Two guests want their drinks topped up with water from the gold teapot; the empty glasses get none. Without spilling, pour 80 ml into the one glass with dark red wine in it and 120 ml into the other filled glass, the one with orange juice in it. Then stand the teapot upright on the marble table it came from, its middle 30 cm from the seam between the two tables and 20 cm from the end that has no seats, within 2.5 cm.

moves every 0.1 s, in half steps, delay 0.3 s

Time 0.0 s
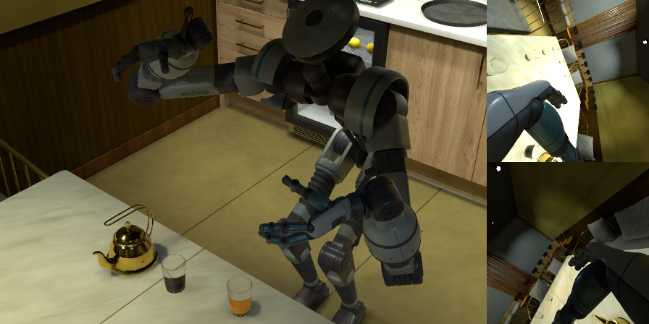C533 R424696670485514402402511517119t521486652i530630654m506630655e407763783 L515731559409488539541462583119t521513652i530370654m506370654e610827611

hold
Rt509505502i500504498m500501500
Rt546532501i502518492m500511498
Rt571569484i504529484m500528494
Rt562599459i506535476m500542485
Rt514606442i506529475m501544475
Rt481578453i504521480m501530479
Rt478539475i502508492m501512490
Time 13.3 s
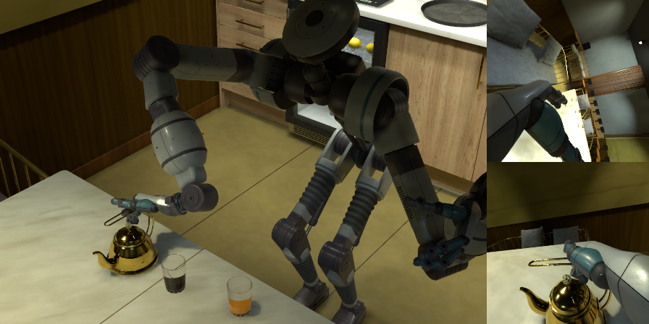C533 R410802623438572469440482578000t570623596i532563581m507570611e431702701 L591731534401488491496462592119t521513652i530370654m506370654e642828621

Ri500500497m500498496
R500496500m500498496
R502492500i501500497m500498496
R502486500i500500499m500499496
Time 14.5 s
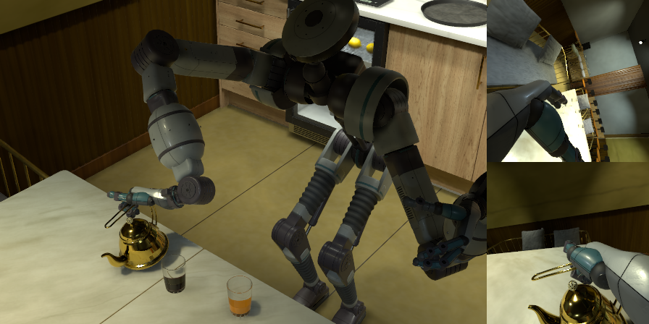C533 R408793623439573469439482578000t570623596i533561578m507564595e429697707 L591731533401488491496462592119t521513652i530370654m506370654e642828621

R480446499500496494500i500501497m500499496e496478530
R486458499m500500496e490492527
R490472499m500500496e489502521
R496484500m500500496e493502512
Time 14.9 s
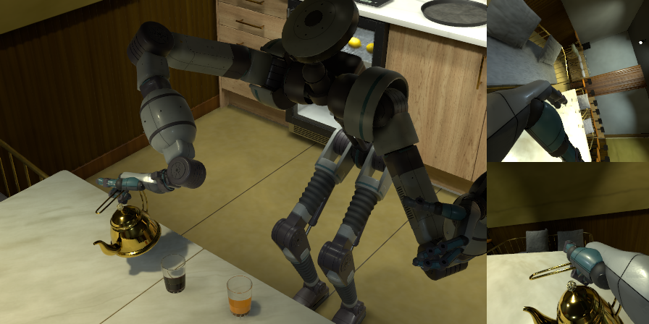C533 R402781622442575468437483575000t570623596i532561577m507563590e426693715 L591731534401488491496462592119t521513652i530370654m506370654e642828621

Rm500500497e498500506
R504494502500498498500i501501497m500500497
Rm500500497
Rm500500497
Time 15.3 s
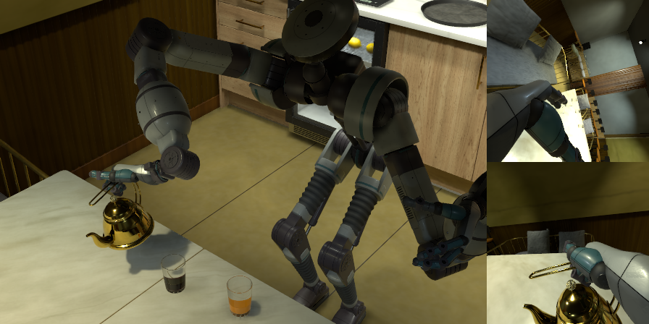C533 R400776622443575467436484575000t570623596i532560577m507563585e425694717 L591731533401488491496462592119t521513652i530370654m506370654e642828621

Ri500501497m500500497
Rm500500497
R504494500500500496500m500500497
Rm500500497
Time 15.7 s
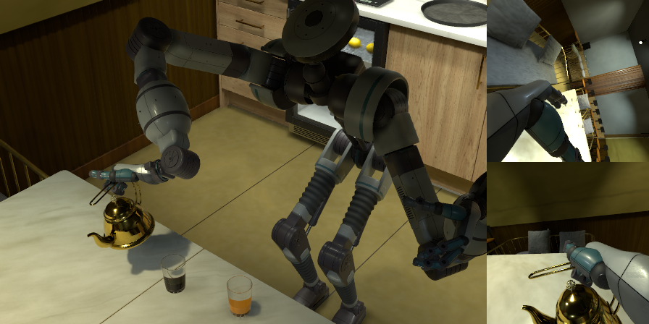C533 R400776622443575467435484574000t570623596i533560576m507563582e425694718 L591731534401488491496462592119t521513652i530370654m506370654e642828621

Rm500500496
Ri501501497
Rm500501496
Rm500501496
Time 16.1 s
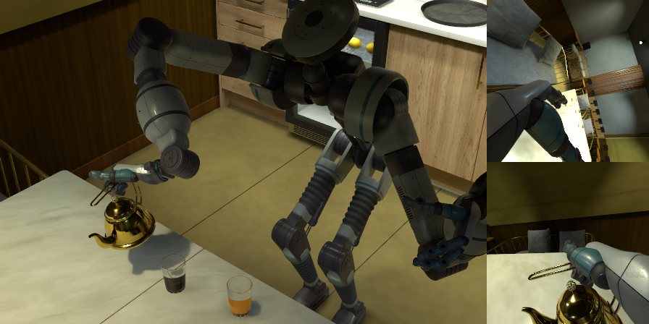C533 R400776622444576467435484574000t570623596i532560576m507561580e425694718 L591731534401488491496462592119t521513652i530370654m506370654e642828621

hold
Ri500501497m500501496
Rm500501496
hold
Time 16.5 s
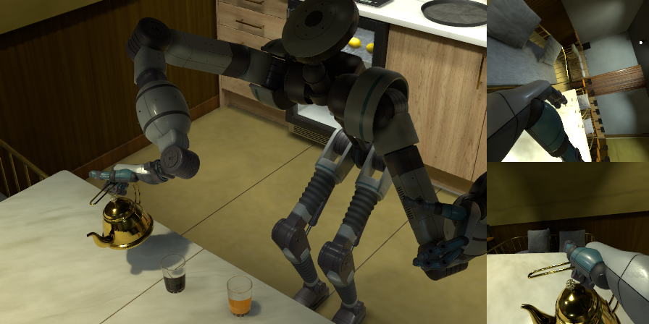C533 R400776622444576467435484574000t570623596i533559575m507560577e425694718 L591731533401488491496462592119t521513652i530370654m506370654e642828621

Rm500501496
hold
Ri501501497m500501496
hold
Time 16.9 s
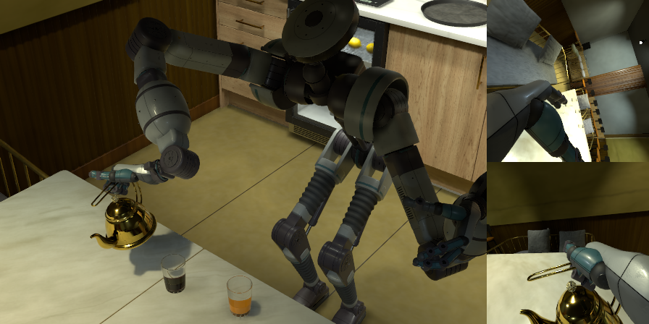C533 R400776622444576467435484574000t570623596i532559575m507558574e425694718 L591731533401488491496462592119t521513652i530370654m506370654e642828621

Rm500501496
hold
Rm500501496
hold
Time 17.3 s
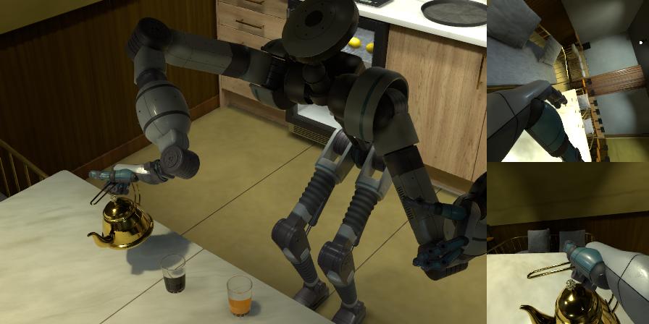C533 R400776622444576467435484574000t570623596i533559574m507557572e425694718 L591731533401488491496462592119t521513652i530370654m506370654e642828621

Ri500501497m500501496
hold
hold
hold
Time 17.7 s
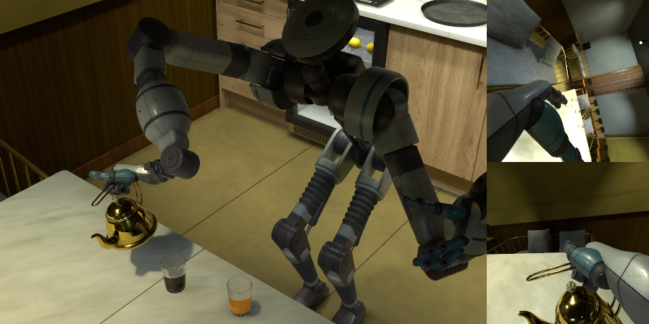C533 R400776622444576467435484574000t570623596i533559574m507556569e425694718 L591731533401488491496462592119t521513652i530370654m506370654e642828621

R508494503498498498500
R516494505498494498500
R524492508500488498500
R531492510500484498500e488504523
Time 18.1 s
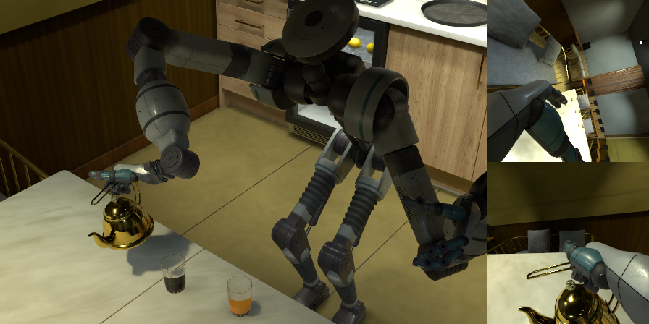C533 R400776622444576467435484574000t570623596i532559574m507555567e425694718 L591731533401488491496462592119t521513652i530370654m506370654e642828621

R539492513500480496500e480514533
R545492515500476496500e479512539
R551490515500472498500e487496539
R559490516500468498500i501501497e485504541
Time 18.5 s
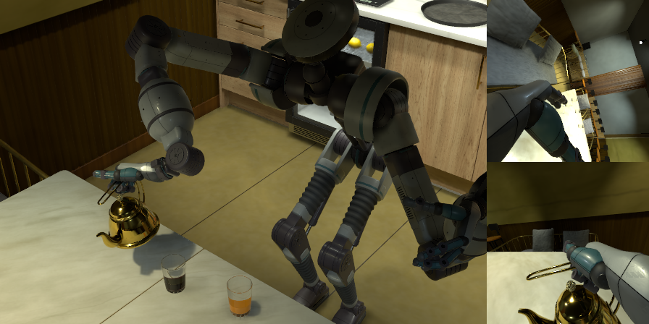C533 R405776623447576462429484568000t570623596i532559574m507555567e422694723 L591731533401488491496462592119t521513652i530370654m506370654e642828621

R563490516500468496500e479514547
R561492518500468496500e479518547
R559492516500468496500t504499501e481520543
R557492514502468496500t507498502e481524541
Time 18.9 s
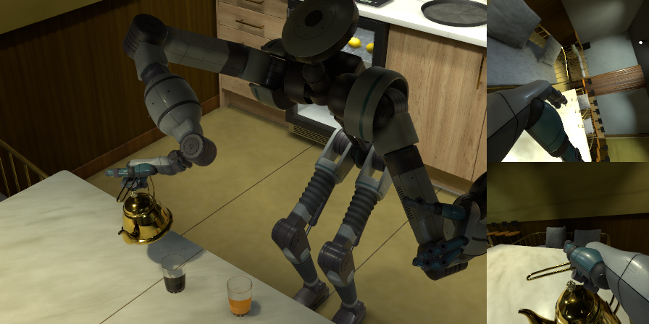C533 R417775625455576453416484552000t571623596i532558574m507555567e419696731 L591731533401488491496462592119t521513652i530370654m506370654e642828621

R551494509504472496500t509496502e486520531
R542498507506476496500t509496502e495508520
R536502502506480498500e499498510
R530504498508482499500e504494502
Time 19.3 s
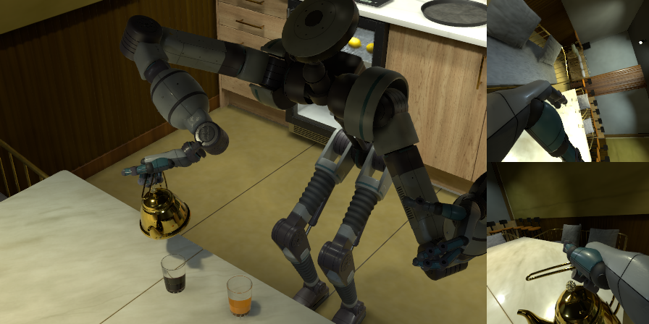C533 R429775627467577445407484533000t576621597i533558573m507555567e415700738 L591731533401488491496462592119t521513652i530370654m506370654e642828621

R522508493512486497500
R515510491514490497500
R509508489512494499500
R507508490512496499500
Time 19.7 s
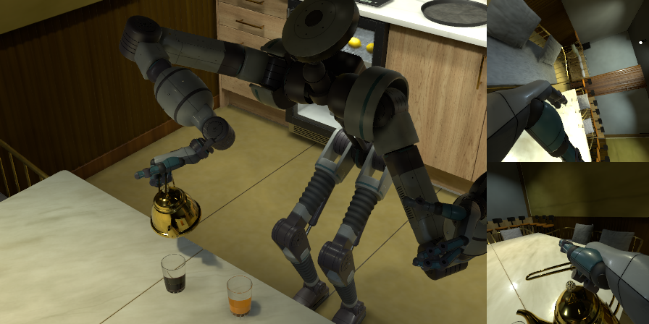C533 R436776627474580445404482519000t584617599i533558573m507555567e415699738 L591731534401488491496462592119t521513652i530370654m506370654e642828621

R505506492512498499500
R504504494510498499500
R502502494508498499500
R502500496506498500500
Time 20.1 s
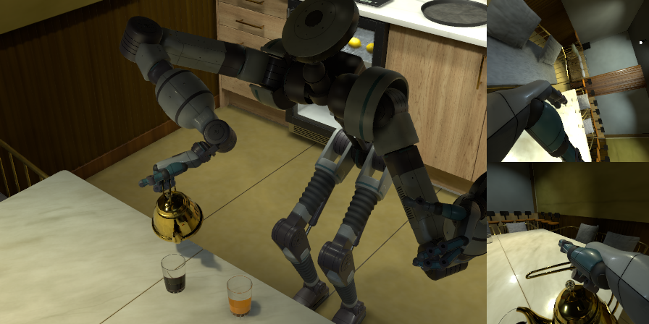C533 R438780625476584451403480513000t584617599i533558573m507555567e416699734 L591731533401488491496462592119t521513652i530370654m506370654e642828621

hold
hold
hold
R500494502502500498500
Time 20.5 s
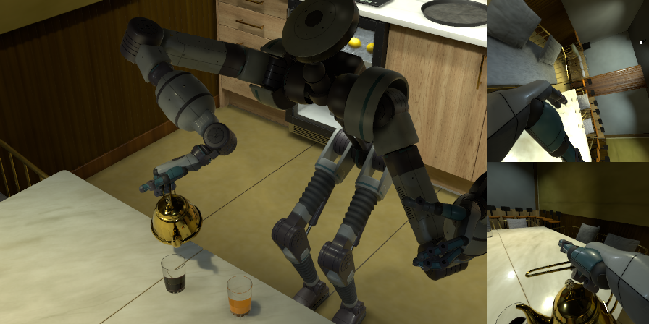C533 R438781624476586455403479511000t584617599i533558573m507555567e417699732 L591731533401488491496462592119t521513652i530370654m506370654e642828621

hold
hold
hold
hold
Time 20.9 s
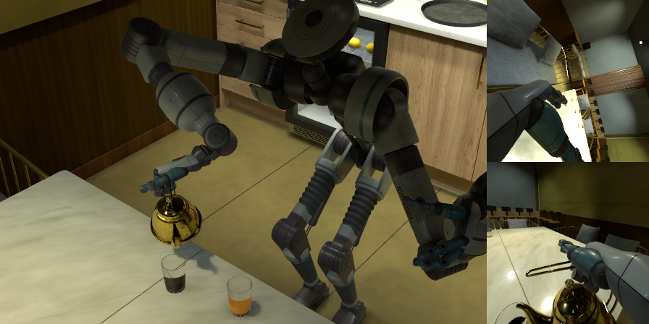C533 R438781624476586455403479511000t584617599i533558573m507555567e417699732 L591731534401488491496462592119t521513652i530370654m506370654e642828621

hold
hold
hold
hold
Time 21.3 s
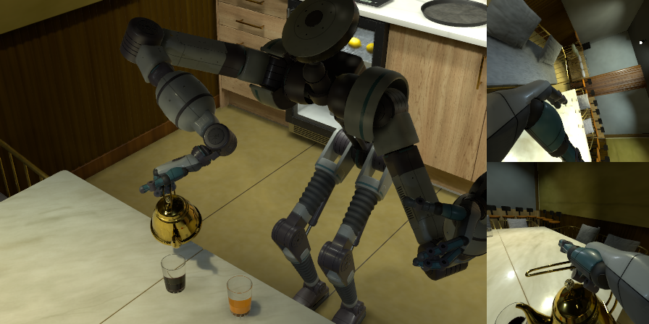C533 R438781624476586455403479511000t584617599i533558573m507555567e417699732 L591731533401488491496462592119t521513652i530370654m506370654e642828621

hold
hold
hold
hold
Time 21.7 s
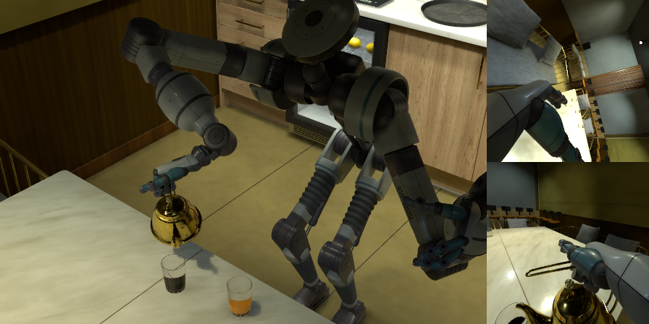C533 R438781624476586455403479511000t584617599i533558573m507555567e417699732 L591731533401488491496462592119t521513652i530370654m506370654e642828621

hold
hold
hold
hold
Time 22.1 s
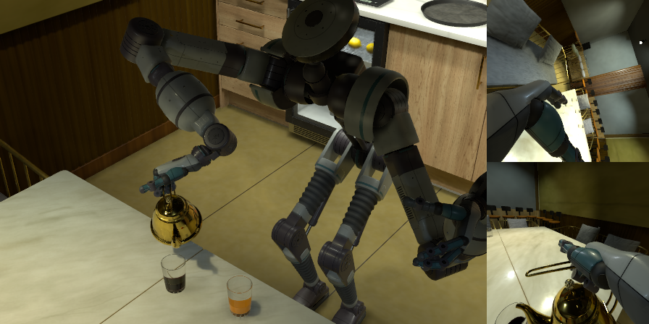C533 R438781624476586455403479511000t584617599i533558573m507555567e417699732 L591731533401488491496462592119t521513652i530370654m506370654e642828621

hold
R502496500504500498500
R502496498508500499500
R500498496512498501500
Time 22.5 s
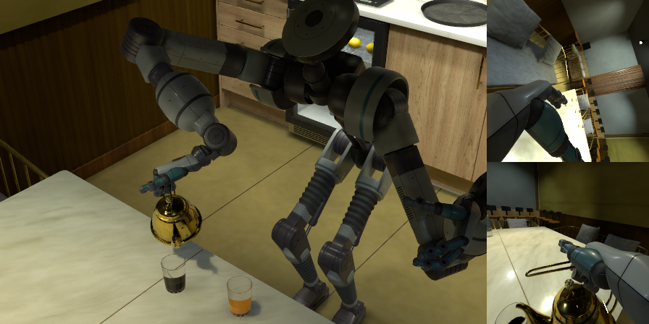C533 R438781624476586455403479511000t584617599i533558573m507555567e417699732 L591731533401488491496462592119t521513652i530370654m506370654e642828621

R500500496514498501500
R500500496516498501500
R500500496516498499500
R498500496516498499500
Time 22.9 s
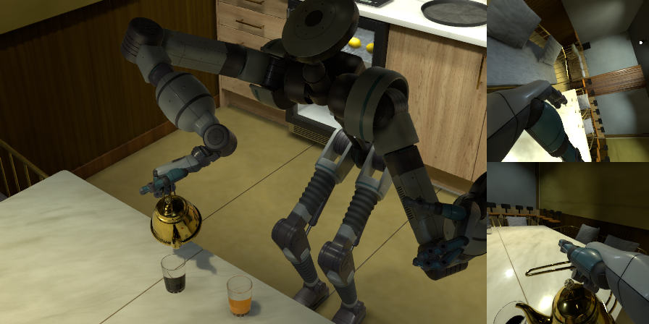C533 R438782623476588460403477509000t584617599i533558573m507555567e418698730 L591731533401488491496462592119t521513652i530370654m506370654e642828621

R498500496516498501500
R500498494516498501500
R502496494514500501500
R502492496514500499500
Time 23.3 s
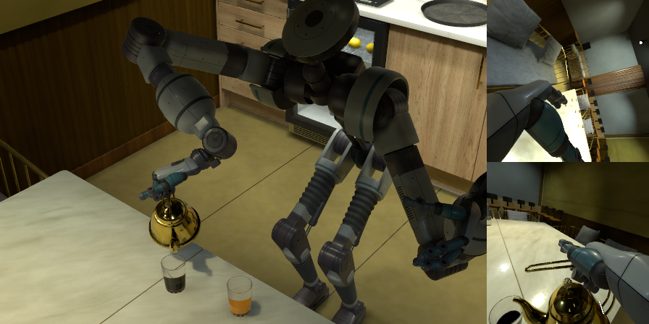C533 R437784623475592468403476506000t584617599i533558574m507555567e420697726 L591731533401488491496462592119t521513652i530370654m506370654e642828621

R502490498512500499500e513488485
R502488498512500501500e513484487
R502488498512500501500e513486487
R502490498512500499500e511492487
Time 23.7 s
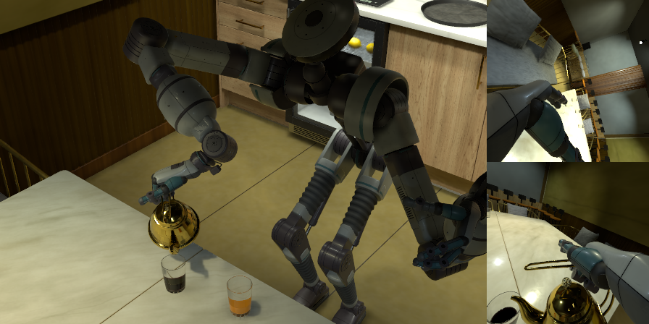C533 R437784622474594477403474503000t584617599i533558574m507555567e422695723 L591731533401488491496462592119t521513652i530370654m506370654e642828621

R502490496510500499500e511492487
R502490496510500501500e509492489
R502490498510500501500e509492491
Re509492493
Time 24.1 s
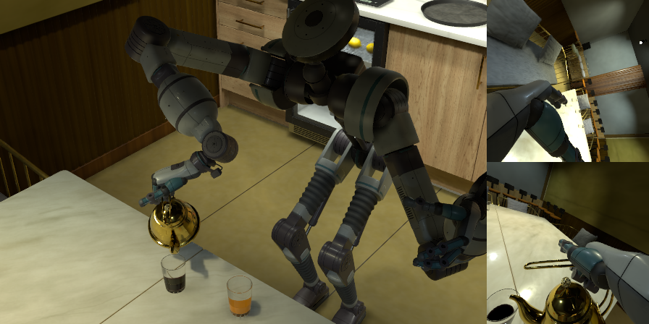C533 R437783621473595485404473501000t584617599i533558574m507555567e424693720 L591731533401488491496462592119t521513652i530370654m506370654e642828621

R502492500506500498500
hold
hold
hold
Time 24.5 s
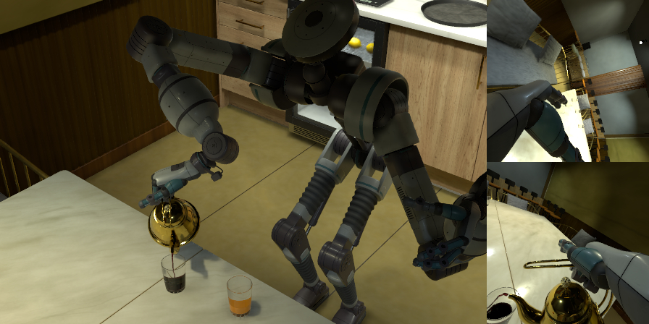C533 R437783621472595488404472500000t584618598i533558574m507555567e426692718 L591731533401488491496462592119t521513652i530370654m506370654e642828621

R500492500
hold
hold
hold
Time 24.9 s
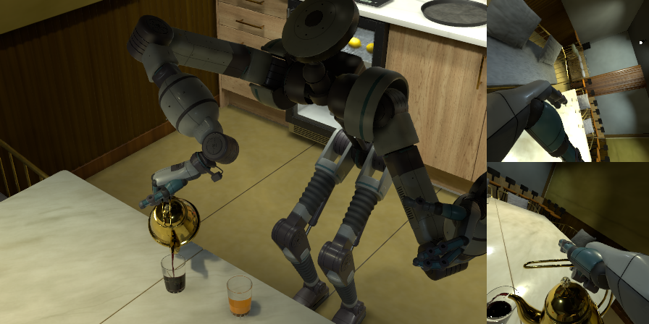C533 R437783621473596490404473499000t584618598i533558574m507555568e426692718 L591731533401488491496462592119t521513652i530370654m506370654e642828621

hold
hold
hold
hold
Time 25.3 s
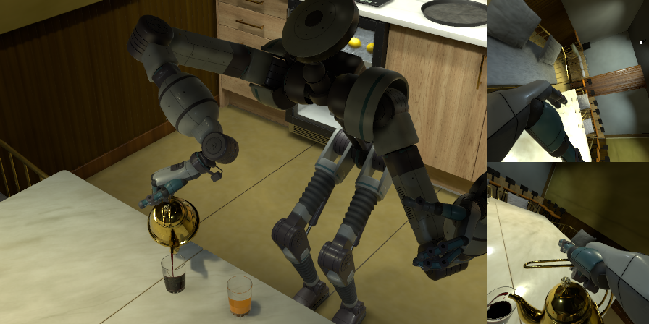C533 R437782621473596490404472499000t584618598i533558574m507555568e426692718 L591731533401488491496462592119t521513652i530370654m506370654e642828621

hold
hold
hold
R504492502
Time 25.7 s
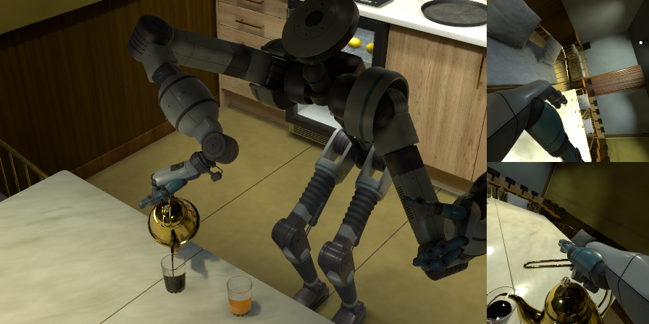C533 R437783621473596490404472499000t584618598i533558574m507555568e426692718 L591731533401488491496462592119t521513652i530370654m506370654e642828621

hold
hold
hold
hold
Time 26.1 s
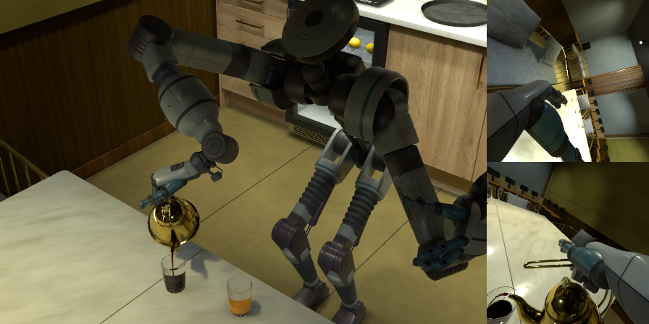C533 R437782621473596490404473499000t584618598i533558574m507555568e426692718 L591731533401488491496462592119t521513652i530370654m506370654e642828621

hold
R502494500504500498500
R502492500
hold
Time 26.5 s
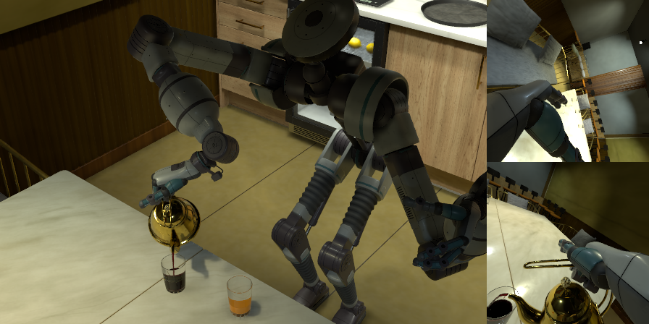C533 R437782621473596490404473499000t584618598i533558574m507555568e426692718 L591731533401488491496462592119t521513652i530370654m506370654e642828621

R500492500502500500500
hold
R502494500
hold
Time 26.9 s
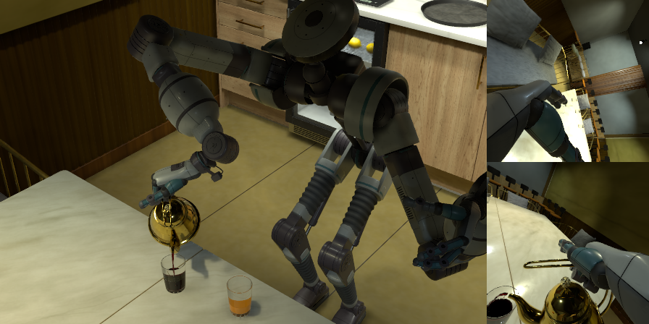C533 R437782621473596491404473499000t584618598i533558574m507555568e426692717 L591731533401488491496462592119t521513652i530370654m506370654e642828621

R502494500502500498500
hold
R502492500
hold
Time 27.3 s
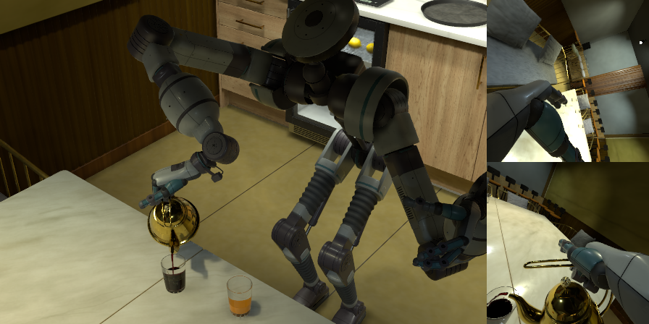C533 R437782621472596491404472499000t584618598i533558574m507555568e426691717 L591731533401488491496462592119t521513652i530370654m506370654e642828621

R502492502504500500500
hold
R502494500
R502494500502500498500
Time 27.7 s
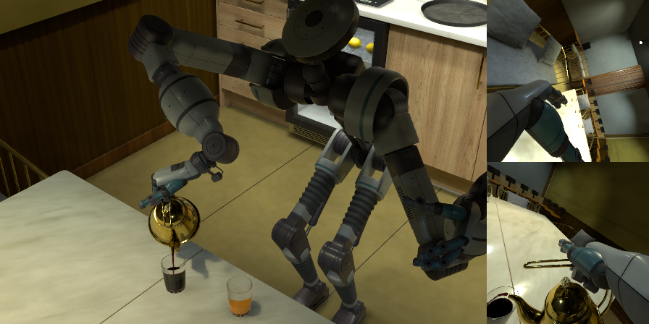C533 R437782621472596491404472499000t584618598i533558574m507555568e427691717 L591731533401488491496462592119t521513652i530370654m506370654e642828621

hold
R502492500
hold
R502492500502500498500
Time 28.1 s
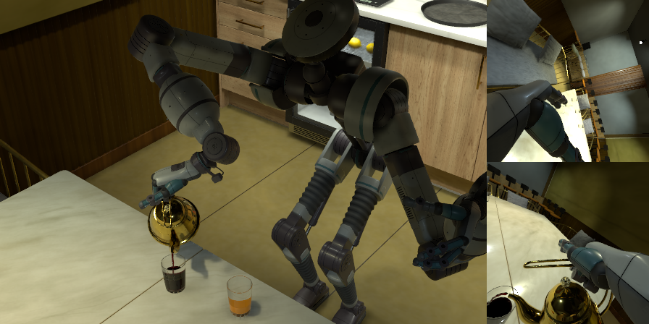C533 R437782621472596493404472498000t584618598i533558574m507555568e427691716 L591731533401488491496462592119t521513652i530370654m506370654e642828621

hold
hold
hold
R502494500502500500500
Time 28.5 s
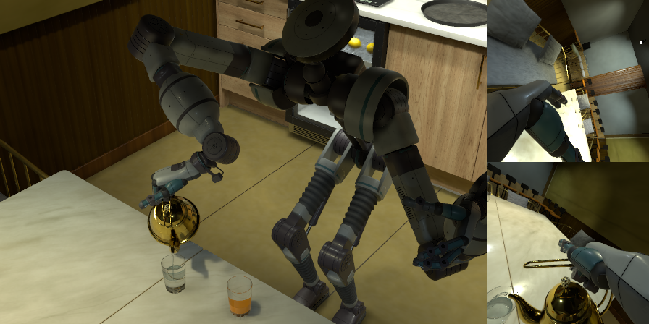C533 R437782620472596493404472498000t584618598i533558574m507555568e427691716 L591731533401488491496462592119t521513652i530370654m506370654e642828621

hold
hold
R500492500502500498500
hold
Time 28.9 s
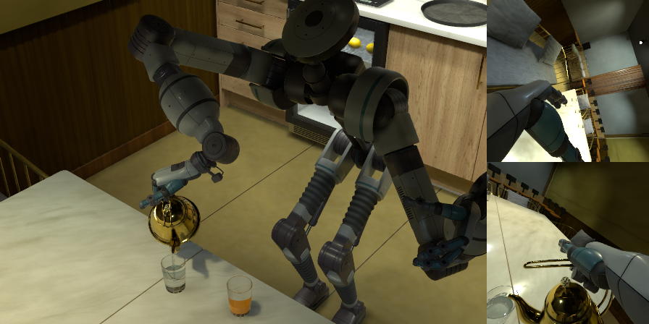C533 R437782620472596494404472498000t584618598i533558574m507555568e427691716 L591731534401488491496462592119t521513652i530370654m506370654e642828621

hold
hold
R502494500
R502494500502500498500
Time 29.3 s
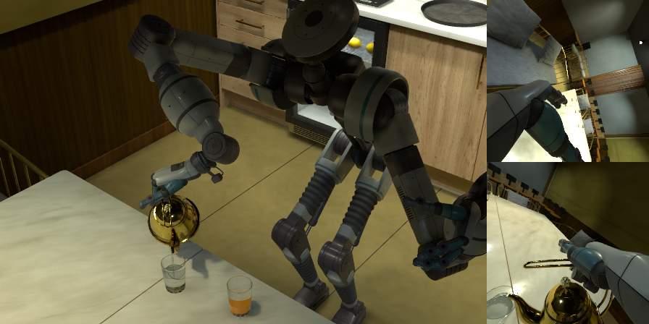C533 R437781620472596494404472498000t584618598i533558574m507555568e427691716 L591731533401488491496462592119t521513652i530370654m506370654e642828621

hold
hold
R502494500502500500500
hold
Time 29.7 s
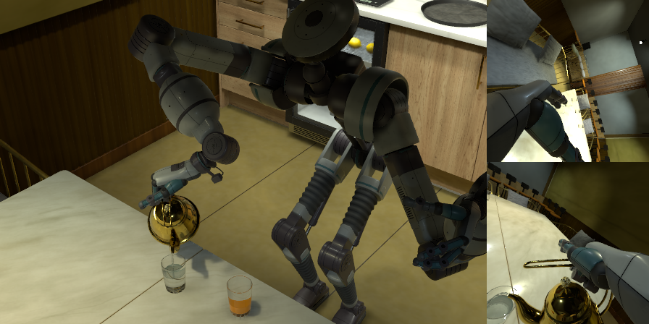C533 R437781620472596494404472498000t584618598i533558574m507555568e427691716 L591731533401488491496462592119t521513652i530370654m506370654e642828621

hold
R502494502
R501496508490500497500
R499498516480500497500
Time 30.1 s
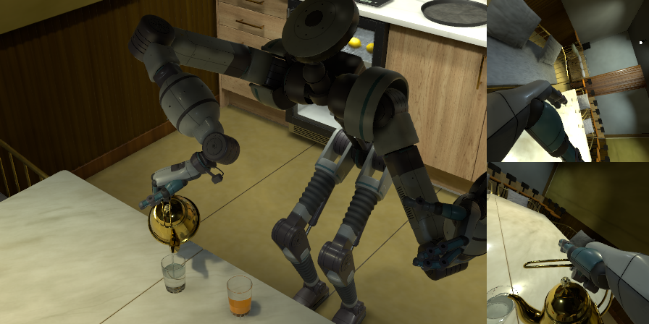C533 R437781620472596495404472498000t584618598i533558574m507555568e428691716 L591731533401488491496462592119t521513652i530370654m506370654e642828621

R499502520470500494500
R499502520468500494500e460538553 L500498502
R497502516466500496500e454558553
R495502514466502496500
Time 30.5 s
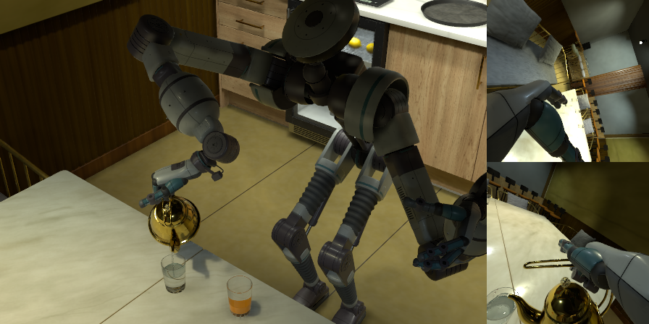C533 R437782621473595486404472501000t584618598i533558574m507555568e424693721 L591731533401488491496462592119t521513652i530370654m506370654e642828621

R495502512470504494500
R497498510478504495500
R500496506490502497500
hold
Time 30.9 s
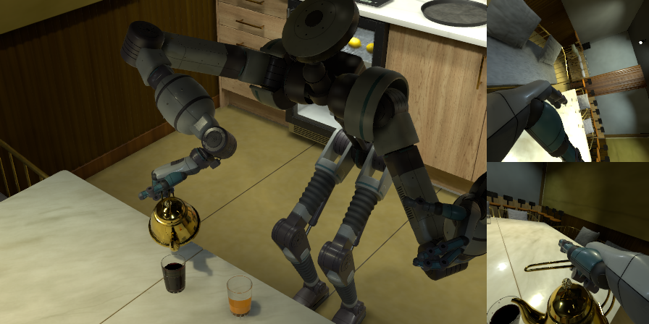C533 R436783624476589461403477508000t584617599i533558573m507555567e416702731 L591731533401488491496462592119t521513652i530370654m506370654e642828621

hold
R502494500
hold
R502494500
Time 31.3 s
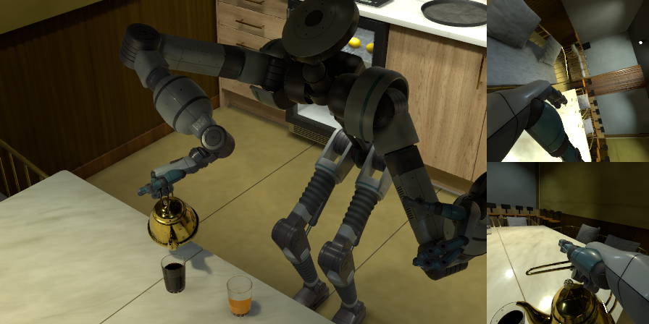C533 R436783624476587457403478510000t584617599i533558573m507555567e415704733 L591731533401488491496462592119t521513652i530370654m506370654e642828621

hold
hold
hold
hold
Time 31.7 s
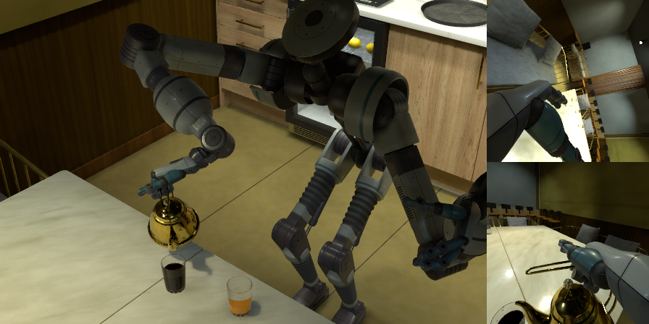C533 R436783624476587457403478510000t584617599i533558573m507555567e415704732 L591731533401488491496462592119t521513652i530370654m506370654e642828621

hold
hold
hold
hold
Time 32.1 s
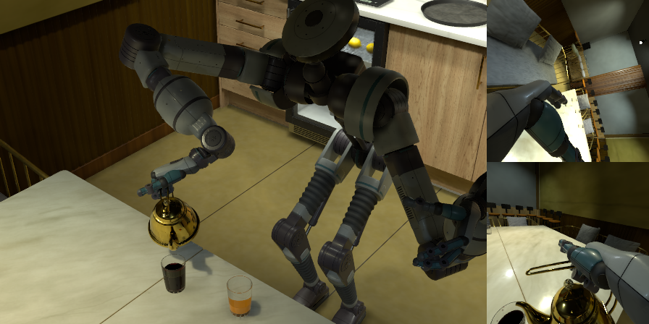C533 R436783624476587457403478510000t584617599i533558573m507555567e415704732 L591731533401488491496462592119t521513652i530370654m506370654e642828621

hold
hold
hold
hold
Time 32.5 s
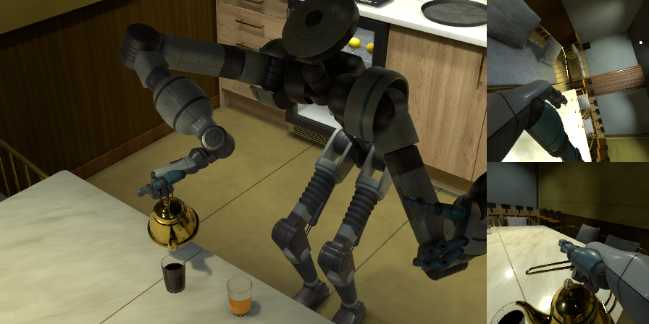C533 R436783624476587457403478510000t584617599i533558573m507555567e415704732 L591731533401488491496462592119t521513652i530370654m506370654e642828621

hold
hold
hold
hold
